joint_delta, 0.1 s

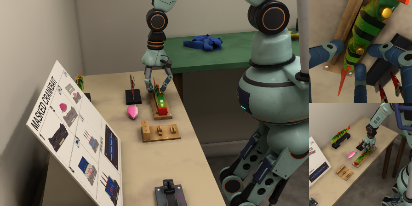R joints 0 21 126 -1 20 3, 396 -2 884, 10 0 -99, 99 -5 10, 35, tips 0 -34 147, 18 11 146, -18 11 146. Torso joints 274. Base. Camera 478 1419 1398, -5 -93 -38, -100 8 -6

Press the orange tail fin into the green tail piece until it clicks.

R500500500500499500499t500500500i500500500m500500500 B500500500
